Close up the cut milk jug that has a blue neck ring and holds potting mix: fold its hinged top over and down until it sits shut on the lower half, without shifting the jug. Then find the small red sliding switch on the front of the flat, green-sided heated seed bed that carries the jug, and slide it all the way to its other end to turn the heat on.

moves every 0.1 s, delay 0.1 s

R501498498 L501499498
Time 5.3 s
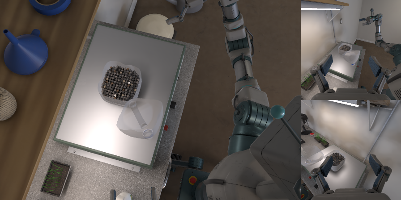C573 R505733400408528473467482593096e583789393 L485726255495523597600497506096e481782161

B495501496
B483502486
L504498498 B468505473
B456508462
B448509455
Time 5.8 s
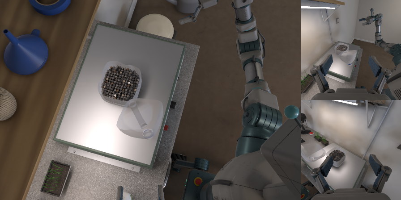C573 R521733401407528478472482594096e595789390 L493727258501523597600496500096e484782162

B446509454
B451509458
B461507466
B475504478
hold
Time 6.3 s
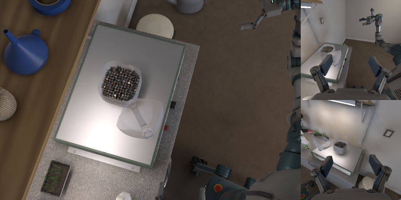C573 R568732395404527492487482597096e640788374 L519726257515523596599497485096e495782166

hold
hold
hold
hold
hold
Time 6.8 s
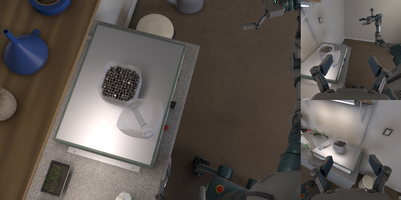C573 R569733396404528493487482598096e644788373 L519727259516523596599496485096e496782167

hold
hold
hold
hold
R495507489498500500476
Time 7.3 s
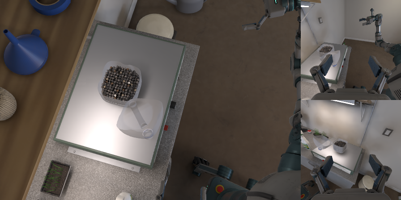C573 R569733395404528493487482598096e644788373 L519726258516523596599497485096e496782167

R486518480496500500500
R479526473494501501500
R475531468492501501500
R474535464491500501500
R473536462491500501500
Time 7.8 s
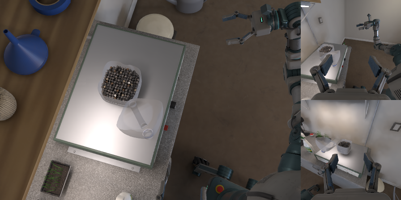C573 R559746383404526491489492599072e641800368 L519727258516523596599497485096e496782167

R472537462490500501500
R472538462490500501500
R472537461491500501500
R472537461491500501500e491532470
R473536461490500501500e490531468
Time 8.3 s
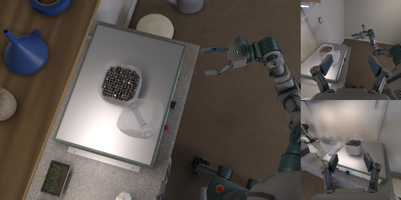C573 R543767363403522488490510599072e637819355 L519726258516523596599497485096e496782167

R473536461490500501500e491529466
R473537460491500500500e491527463
R474536459491500500500
R475535458490501501500
R475535457489501501500
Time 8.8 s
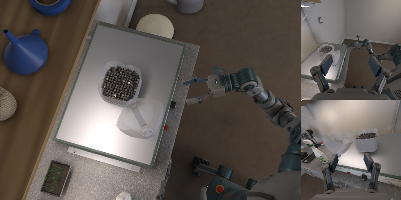C573 R528787342403518485490527596072e632834335 L519726258516523596599497485096e496781167

R476534456489500500500
R477534456490500500500
R478531458492501501500
R479528462495500500500
R482523469496500500500
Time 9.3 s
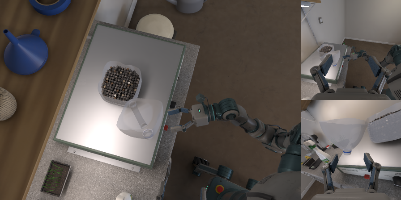C573 R515805319402513483491544589072e629844309 L519727258516523596599497485096e496781167

R486517477497500500500
R493509488
hold
hold
R502499501
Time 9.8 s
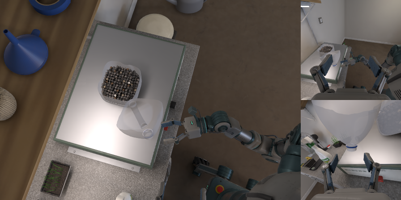C573 R510811310402512483491547588072e627845298 L519727257516523596599497485096e496781167

hold
hold
R502498501
hold
R502498501
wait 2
R491501499
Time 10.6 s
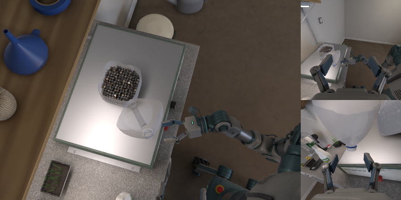C573 R510811310402512483491547588072e628845298 L519727258516523596599497485096e496781167

R480504497499500500500
R474506496
R473504496
R478502496
R484501497
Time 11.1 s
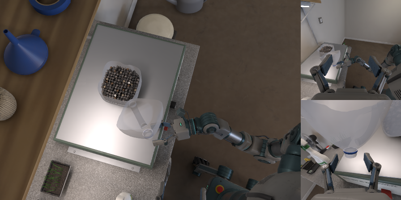C573 R498813309402512482490547588072e619845297 L519727258516523596599497485096e496781167

R492500498
hold
hold
hold
R502494500497500498474
R503488498493500496500
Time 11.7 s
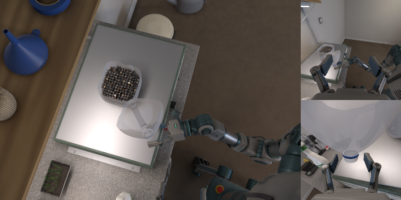C573 R494814308402512483490547588072e615845297 L519727257516523596599497485096e496781167

R505482496489500493500
R505478495486501491500
R504472495482501490500
R504466496479500488500e462490500
R503464498477500487500e458487514
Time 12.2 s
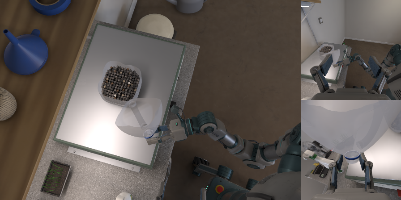C573 R496804306404521480499567574046e604843291 L519726257516523596599497485096e496781167

R501463501477500487500e457484523
R499462505477500487500e457480526
R497462508476500488500e458476528
R495463511475501489500e464475531
R494464514475502489500e470475532
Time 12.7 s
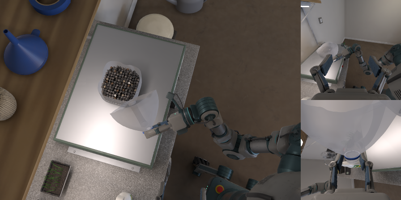C573 R495785307411531468517590539046e582833302 L519727258516523596599497485096e496781167

R493466517475504490500e473475525
R491468520475506491500e478477521
R489471522476508492500e479477515
R488473524477509491500e481478514
R488477526477509490500e485478517
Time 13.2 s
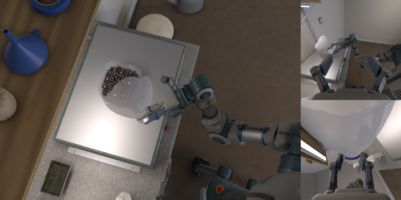C573 R489766317413530461537592488046e566818317 L519727258516523596599497485096e496781167

R487479529477510490500e486477516
R485483531477510489500e489478519
R484487531478510488500e490477519
R484491533479510487500
R484495532479510486500e492477517
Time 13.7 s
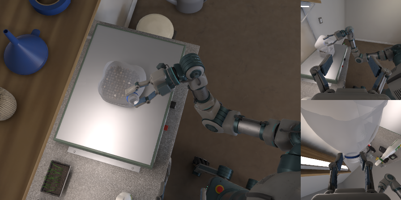C573 R481758332413533463549571449046e561808325 L519727257516523596599497485096e496781167

R484499532480509486500e496477521
R485502532480509485500e496476518
R486505531481509484500e494475513
R486509528482508484500
R488509524485506486500e499478514
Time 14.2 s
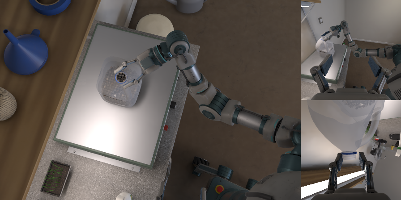C573 R471759350419543461552526419046e557791335 L519727258516523596599497485096e496781167

R491509520488505489500e502481516
R494508515491504491500e501484512
R497506510494503493500
R499503504
R501500501
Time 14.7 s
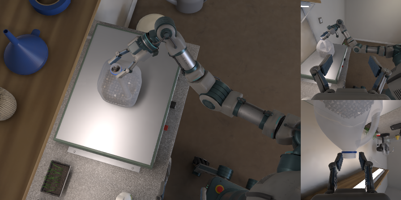C573 R467764359424550458549501413046e557784341 L519727258516523596599497485096e496781167

R501499499500500500500
hold
hold
R502498500
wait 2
R502498499
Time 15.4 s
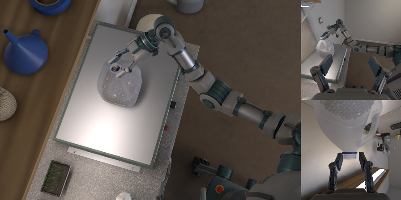C573 R467764359424550458549501413046e557784341 L519727258516523596599497485096e496781167

hold
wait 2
R508493503501499500512
R515487506502498501500
R525482507504496501500
R532481503508492501500e513494520
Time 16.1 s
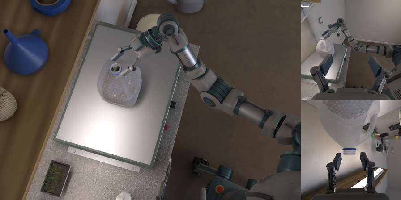C573 R470761360425551458550503414058e558783342 L519727258516523596599497485096e496781167

R536488488514486501500e520501524
R538498473519481502500e524508524
R539504464521477502500e526508524
R539506463521476502500e527502525
R538510464522476502500e528498525
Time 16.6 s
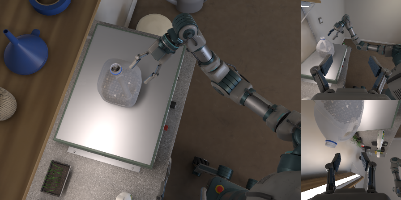C573 R490758350436562454573529438058e569785354 L519727258516523596599497485096e496781167

R537514465522476502500e530495525
R535520467522476501500e531492524
R533525469521476501500e530490522
R532529471521476501500e528490519
R532532472522476501500e522494513
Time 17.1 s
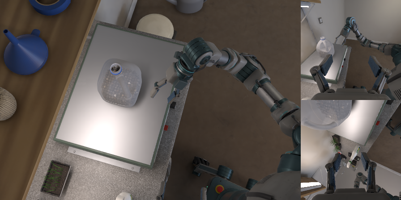C573 R509770331454580462588548494058e589782369 L519727258516523596599497485096e496781167

R530533472522476502500e518494510
R528534474521476502500e513498506
R523537479521476501500e507504502
R517541485522477501500
R510545491522477502500
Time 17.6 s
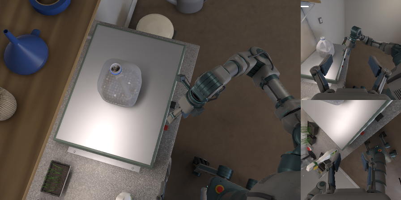C573 R522790319464591480576541550058e595783371 L519726258516523596599497485096e496781167

R505547496522477502500
R501549499522477502500
R500549501521478502500
R500546501520480502500
R500540501518482503500
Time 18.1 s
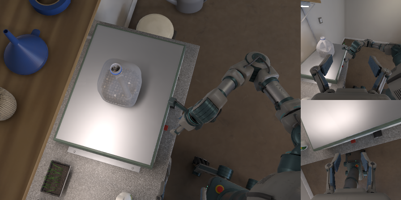C573 R523815318465594500548518586058e597789370 L519727258516523596599497485096e496781167

R500532501515485502500
R500524501511489502500
R500513500506494501500
hold
hold
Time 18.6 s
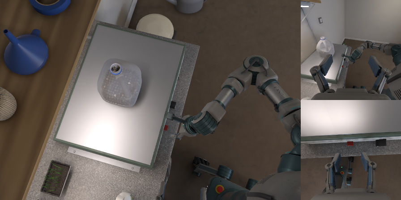C573 R522829318462592512528500596058e599793368 L519726258516523596599497485096e496781167

hold
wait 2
R499499500
hold
hold
R501498499
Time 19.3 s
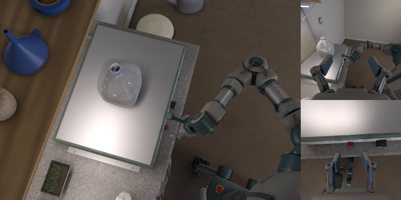C573 R522829318462592512529500596058e598793368 L519727258516523596599497485096e496781167

hold
R500500500500500500486
R496507501
R492515502500500501500
R489520502
R489521502
R491517502
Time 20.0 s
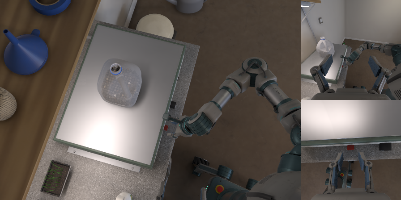C573 R518835319461591512529500596044e598796367 L519727258516523596599497485096e496781167

R494512502
R497506501
hold
hold
hold
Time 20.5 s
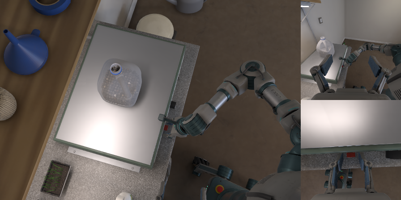C573 R515841320461591512529500596044e597798365 L519726258516523596599497485096e496781167

R501498500500500500468
hold
hold
hold
hold
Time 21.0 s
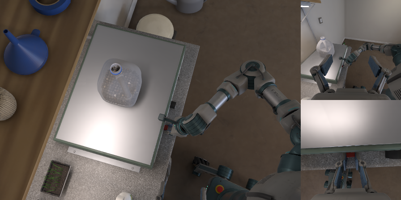C573 R515841320461591512529500596021e597798365 L519727258516523596599497485096e496781167

hold
R501497499
R501494499
R501490499
R501489499
R501490499
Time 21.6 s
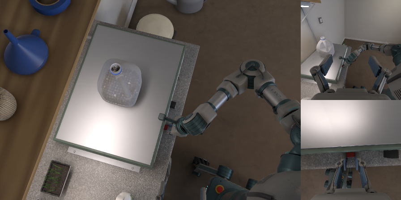C573 R515838320461591512529500596020e597797366 L519727258516523596599497485096e496781167

R501491499
R501493499
hold
hold
R501496499500500501540
R503496499500500500500
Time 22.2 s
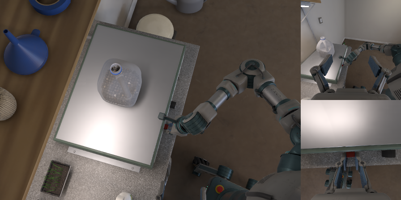C573 R515837320461592511529500596020e596797366 L519727258516523596599497485096e496781167

R509492498
R515487496
R518477495
R517469496
R514465496e496484506
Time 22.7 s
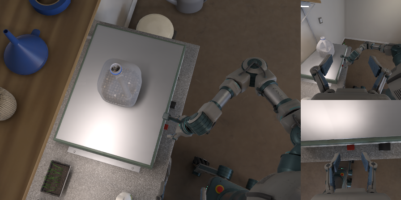C573 R520831319461591511529500596061e598795367 L519727258516523596599497485096e496781167

R512464496
R510468497
R508475498
R505486499
hold
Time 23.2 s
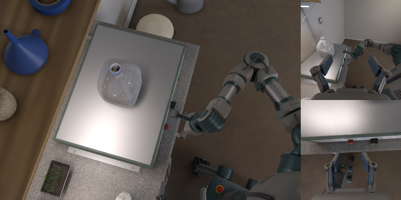C573 R526814317461591511529500596061e596787370 L519727258516523596599497485096e496781167

hold
hold
hold
hold
hold
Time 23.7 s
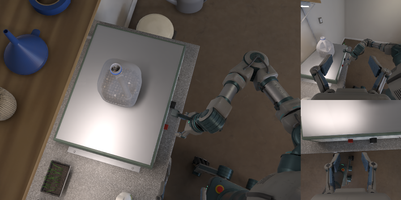C573 R526813317462592511529500596061e595787370 L519727258516523596599497485096e496781167

hold
hold
hold
hold
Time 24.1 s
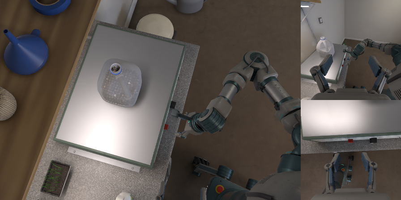C573 R526813317462592511529500596061e595787370 L519727258516523596599497485096e496781167

hold
hold
R501498500
done
